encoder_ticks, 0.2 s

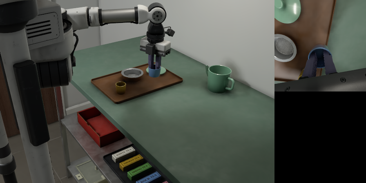R joints -64 90 87 104 89 93 -53, 727 109 91, 0 0 -100, 24 -97 0, 18. Torso joints 631. Base. Camera -69 -677 628, 58 65 -50, 75 -66 1
1315,3074,3035,3228,3060,3107,1441,18,631,0,0,2048

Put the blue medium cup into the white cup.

1359,3094,3016,3186,3039,3123,1454,20,631,0,0,2048
